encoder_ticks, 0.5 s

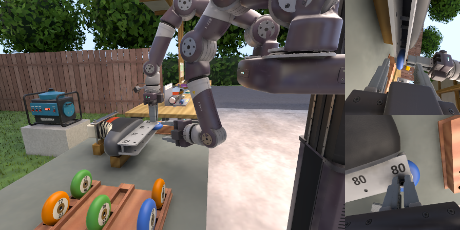R joints -7 56 16 83 0 25 -167, 495 -133 124, 0 0 -100, -9 -100 0, 12. L joints -32 71 55 74 -1 -102 88, 413 -32 107, 83 -53 -15, 11 -11 99, 52. Torso joints 872. Base. Camera 226 653 353, 22 -94 -25, -98 -22 -2
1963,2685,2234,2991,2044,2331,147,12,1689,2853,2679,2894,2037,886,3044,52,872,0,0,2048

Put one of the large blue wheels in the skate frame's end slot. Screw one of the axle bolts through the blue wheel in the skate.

1965,2685,2245,2979,2050,2333,584,0,1824,2620,2686,3172,2044,1105,2973,52,873,0,0,2048
